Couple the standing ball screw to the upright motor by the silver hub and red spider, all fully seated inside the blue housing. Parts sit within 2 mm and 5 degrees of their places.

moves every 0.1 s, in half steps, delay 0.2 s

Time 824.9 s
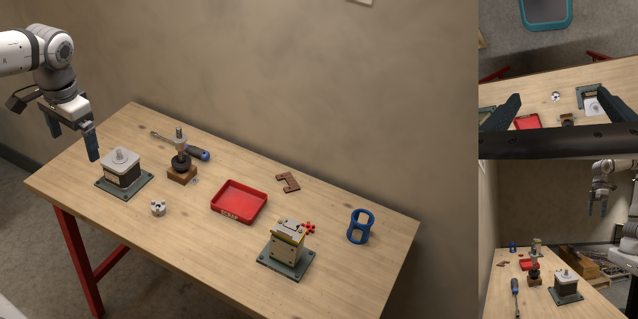C542 R420671441501600500420501560110e381591359

hold
B503500499
B510500498
B519500495
B529500491
B537499487
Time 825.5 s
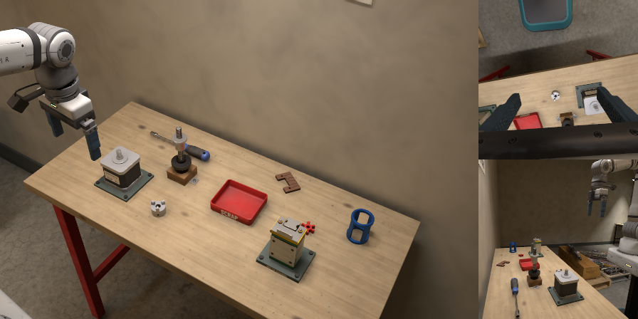C542 R421671443501600500420501560110e382591360

B544499484
B549499482
B552499481
B552499480
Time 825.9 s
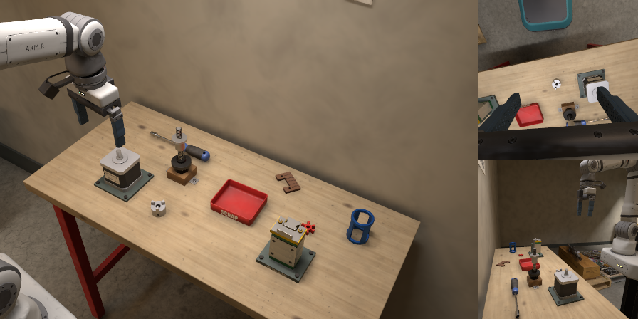C542 R433671454501600500422501562110e391591371

B549499481
B545498483
B539498485
B531498489
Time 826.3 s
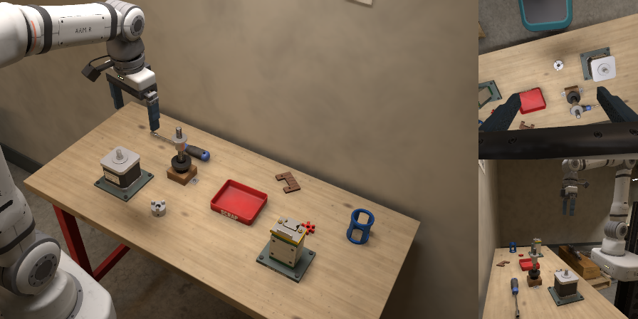C542 R450671469501600500424501565110e404591387

B521497493
B511497497
hold
hold
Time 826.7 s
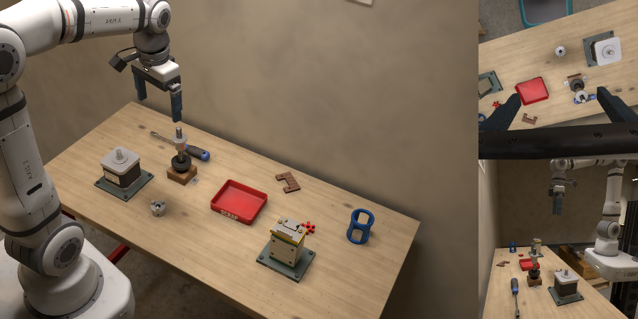C542 R460672476500600499426501567110e413591397

hold
hold
hold
R497518497500500500496 B500500500
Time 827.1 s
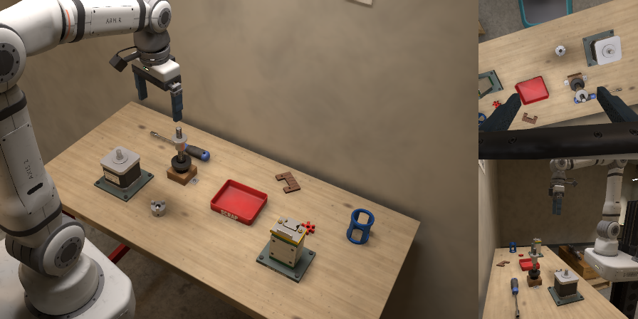C542 R460671476501600500426501567110e414591397

R495540497500500500486
R490572495
R488596492500500500484
R485616489
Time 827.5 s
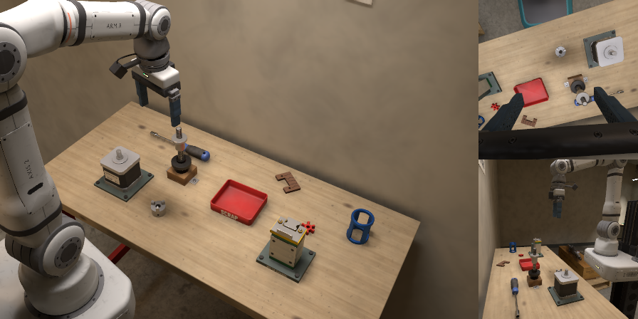C542 R459675475501600500426501567101e414591398

R485624489501500501487
R484628490
R485628489500500500488
R485628489
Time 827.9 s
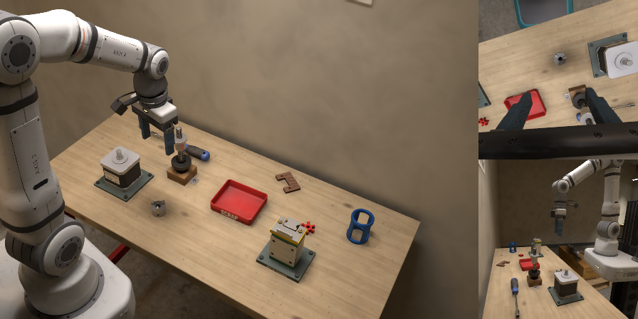C542 R456701473500600500426500567074e417591404

R486626491500500500493
R488618492
R492606494
R496580496
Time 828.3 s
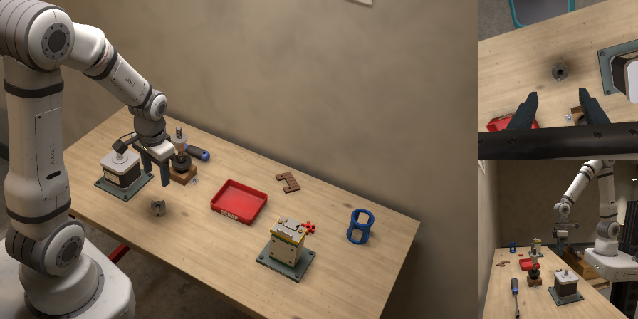C542 R453727472500600499426500567059e425594418

R499552499
R499524499
hold
hold
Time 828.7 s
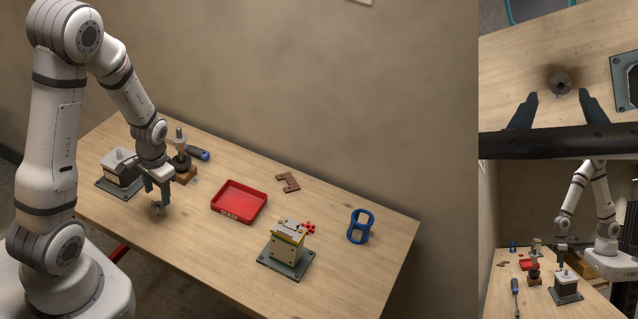C542 R452742471500600500426500567059e432600433

hold
hold
R498516504
R498534507
R498550507
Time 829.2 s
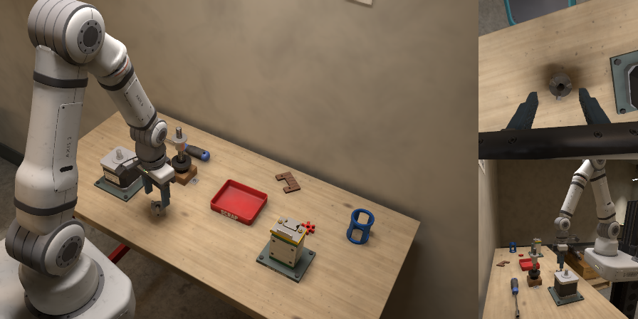C542 R452742471500600500426500567059e433601433

R500554503501502499500
R499548499
R499534499
R500518500
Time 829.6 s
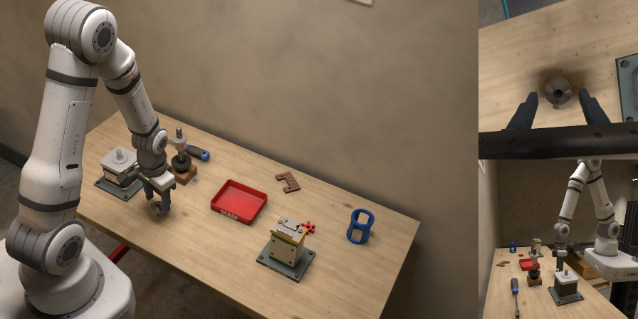C542 R452751472500600500426500567059e436606442

hold
hold
R500498500500500500460
R500498500500500500460
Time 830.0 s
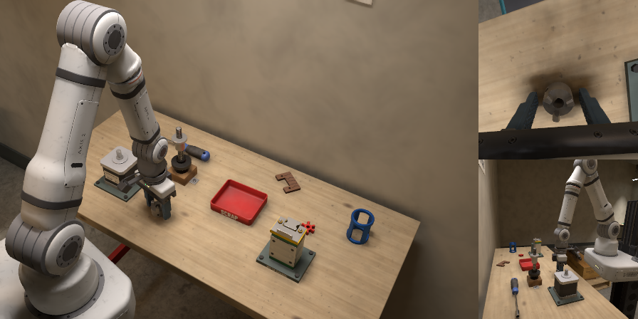C542 R452756472500600500426500568059e439609446

R500500500500500500460
R500500500500500500460
R500500500500500500461
hold
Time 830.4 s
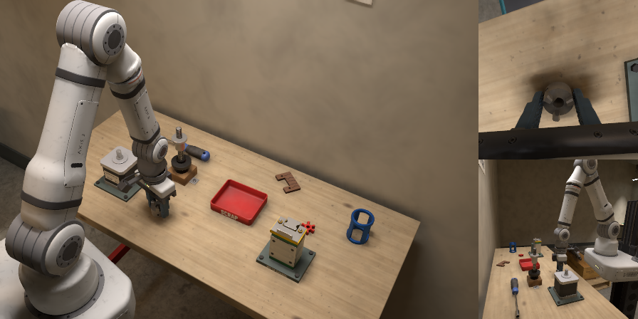C542 R452756472500600500426500568039e438608446

hold
hold
R500480500
R497454503499500499500
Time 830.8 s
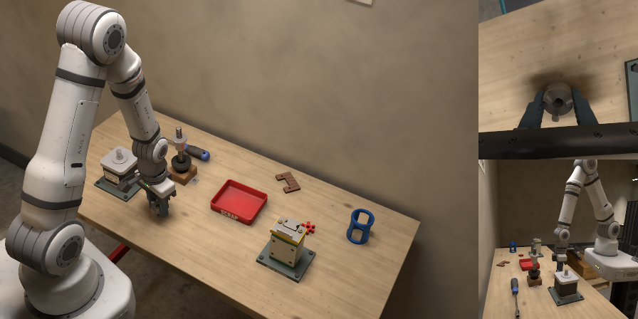C542 R452756472500600500426500568038e438609446

R488420511499506499500
R476400524499514499500
R455394545500526500500
R438402563499536501500
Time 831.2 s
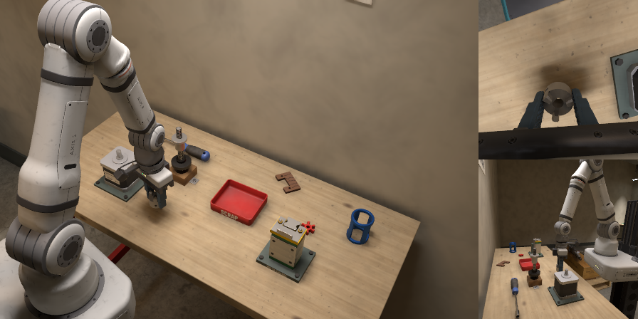C542 R450745473501600500428501570038e434603439

R423416579499544501500
R417432587499550501500
R417448587501550501500
R424462577501546501500
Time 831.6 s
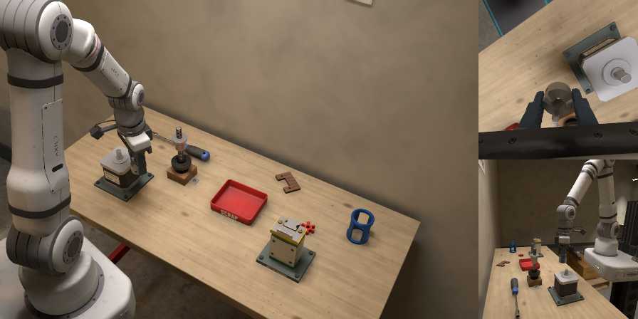C542 R437726487502600499449502586038e422597428

R444484557501534501500
R464504537501520501500
R483510517500510500500
R495504507500504500500
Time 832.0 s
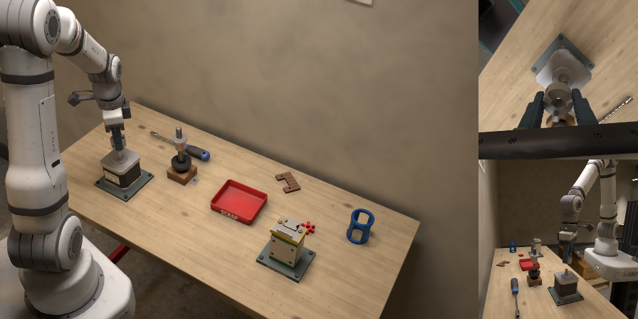C542 R424719500501600499475501597038e416598431

hold
hold
R501512499
R503524497
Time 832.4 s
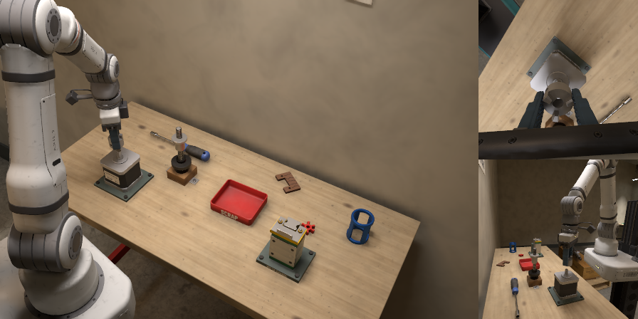C542 R422720502501600499478501597038e416599434

R503528497
R503526500
R501524499
R500522500
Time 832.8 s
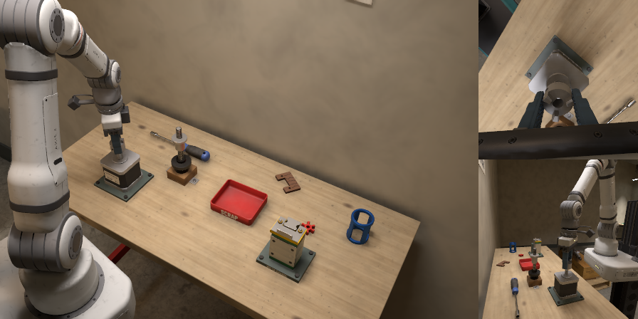C542 R423724502501600499478501597038e416600436

R500520500
R500520500
R501520499
R500518500
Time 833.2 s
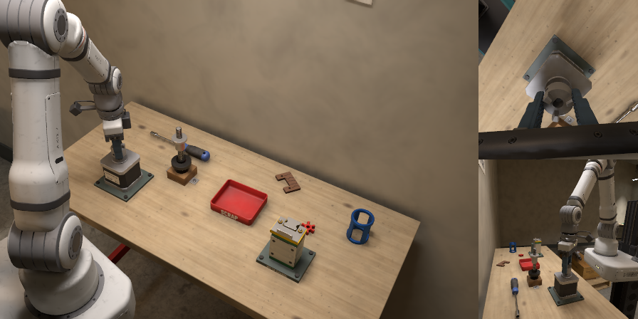C542 R423729502501600499478501597038e417601439

R500510500
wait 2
R500502500
R500500500500500500514
hold
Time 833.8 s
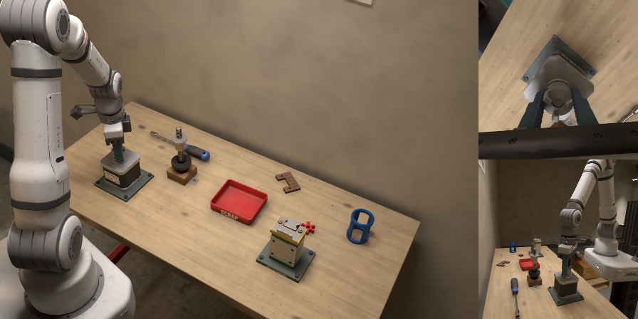C542 R423732502501600499478501597038e417602442

hold
hold
R500496500
R500478500
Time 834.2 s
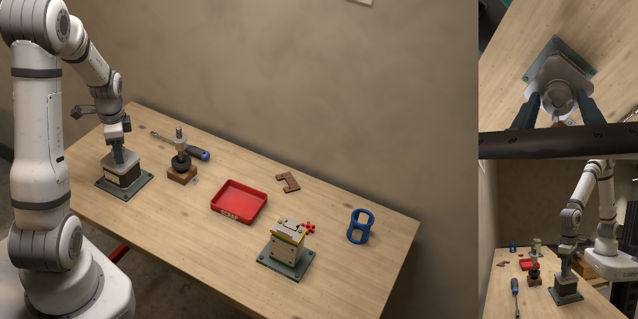C542 R423732502501600499478501597052e417602442

R504454499501498501500
R525434492501490501500
R554430482500480500500
R591458470500466500500
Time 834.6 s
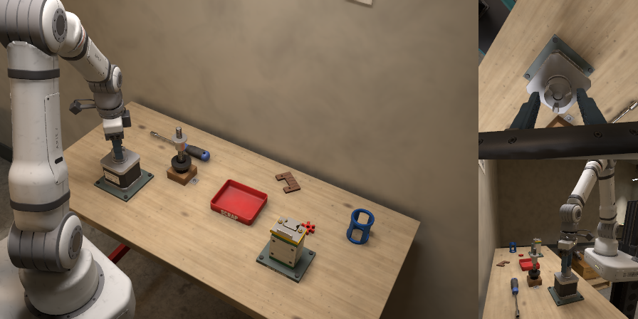C542 R423726501501600499476501597052e416601438

R619492462500456500500
R633516457500452500500
R636524457500450500500
R636530455501450499500
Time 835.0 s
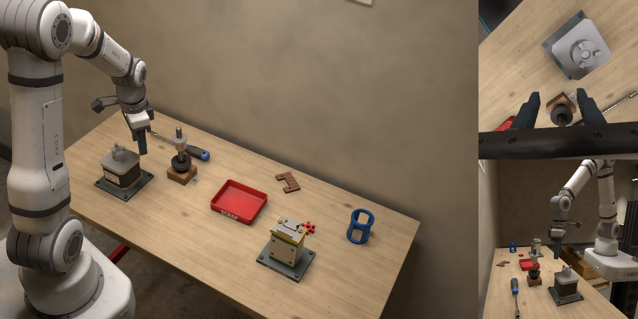C542 R443719495500600500453500588052e422597429

R637532456501450499500
R637532456500450497500
R636532457499450499500
R636534457499450499500
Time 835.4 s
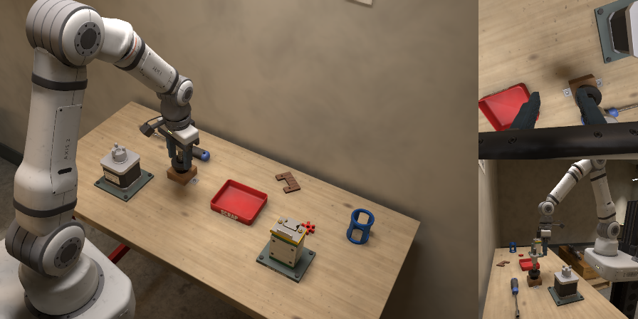C542 R471725486499600501426499567052e433599430

R636534457500450497500
R636534457500450497500
R637532456500450497500
R637534456499450499500
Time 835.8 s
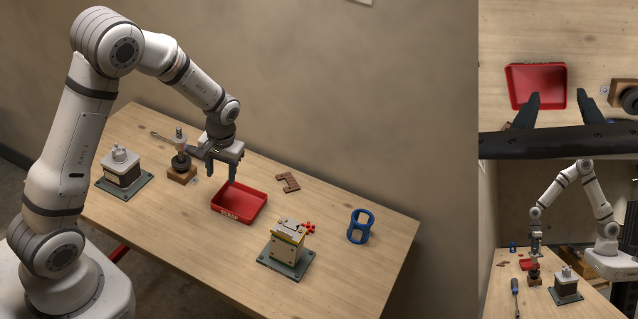C542 R498731478500600500407499537052e449605432

R637534456499448499503
R636536457500450497500
R634538459501450499500
R626542461500454497500
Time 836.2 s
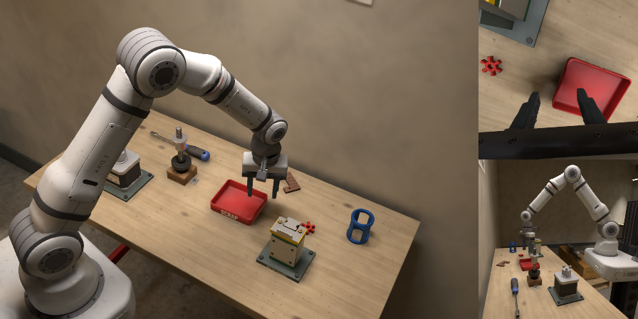C542 R526738469499600500400499502055e466614432

R613544464499458499500
R579540475499470499500
R549534486500482497500
R522520494500492497500
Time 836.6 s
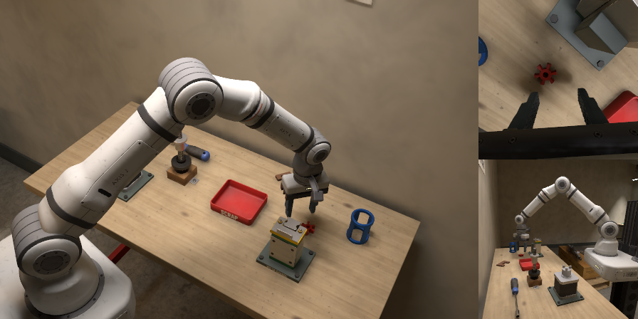C542 R550746461499600500404499472055e482627430

hold
hold
hold
hold
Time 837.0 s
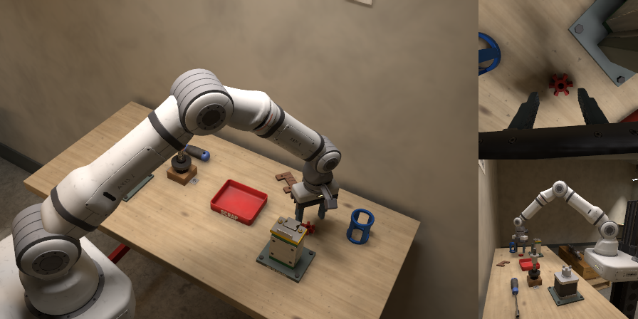C542 R554749460500600500406500466055e487633429

hold
R497516497
R495530494500502500500
R495536494
R497530497
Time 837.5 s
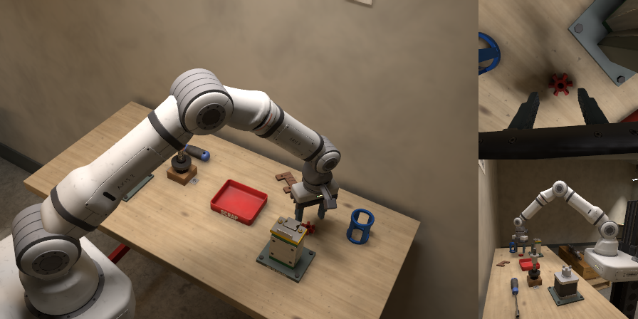C542 R554750460500600500406500467055e487633429

R499518499
hold
hold
R500498500500500500480
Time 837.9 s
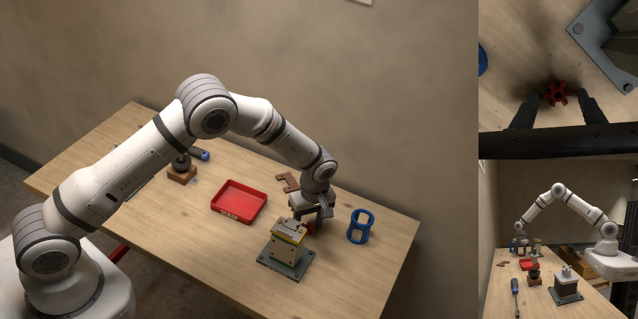C542 R553756459500600500405500467055e489636430

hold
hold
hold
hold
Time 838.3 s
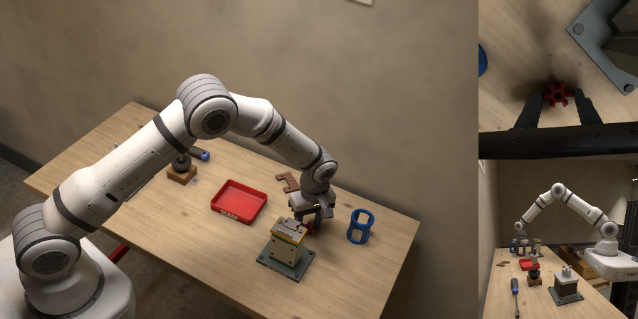C542 R553756459500600500405500467041e489636430

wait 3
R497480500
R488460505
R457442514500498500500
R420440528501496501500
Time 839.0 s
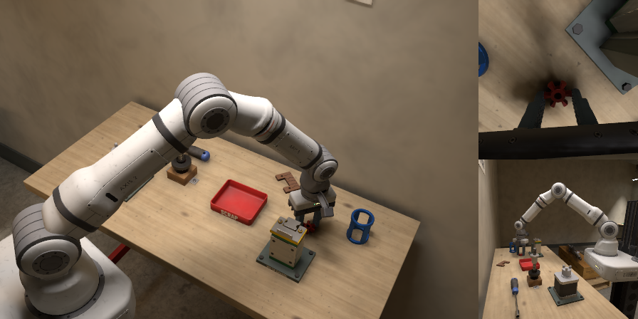C542 R553754459500600500405500467038e489635430

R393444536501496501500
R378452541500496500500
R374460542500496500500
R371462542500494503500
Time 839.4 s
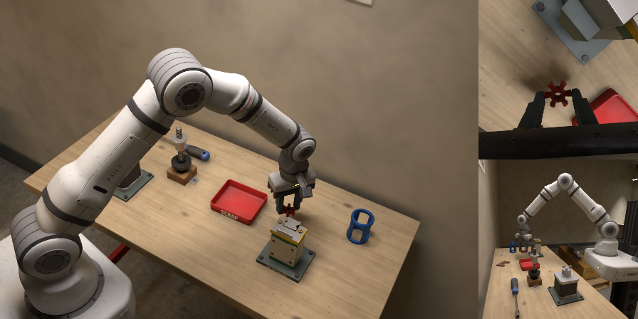C542 R539744464500600500406500466039e478623430

R371466542500494503500
R370468543
R370468543500496500500
R370468543501496501500
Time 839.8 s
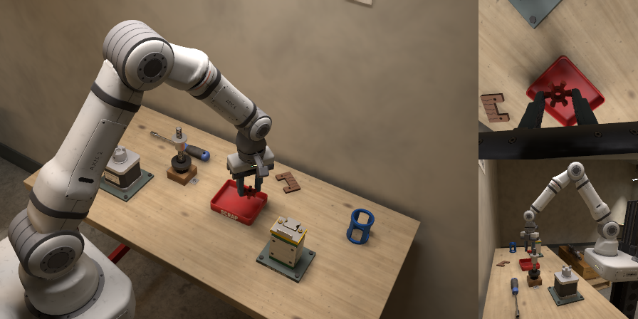C542 R510735473500600500408500462038e461611432

R371468544500494503500
R371470544
R371468544499496501500
R371468544501496501500
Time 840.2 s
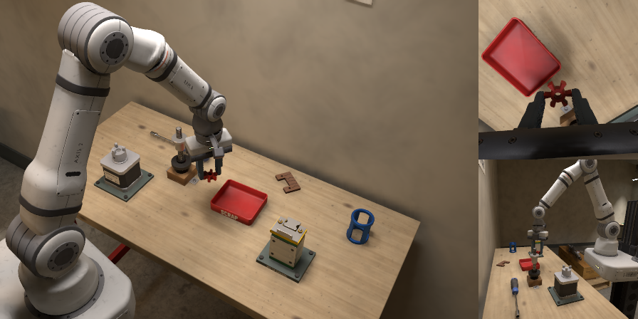C542 R487730481500600500409500459038e444603432

R371468544501494501500
R371470544
R370470546500494503500
R370474546
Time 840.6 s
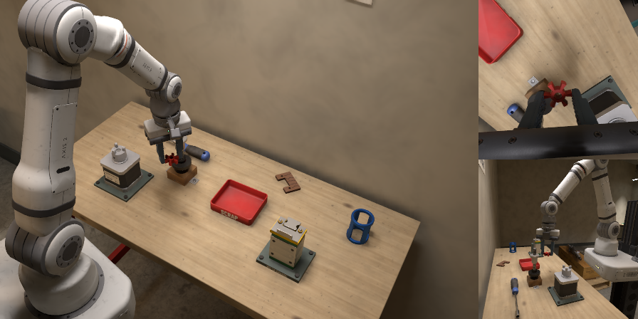C542 R458722491501600500410501456038e430599430

R377478545501496501500
R388486540500496500500
R417500530
R446510521500498503500
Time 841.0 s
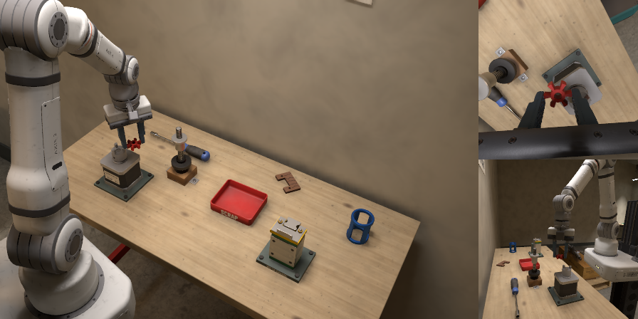C542 R432718499501600501412501453038e420597430

R475510511
hold
hold
hold
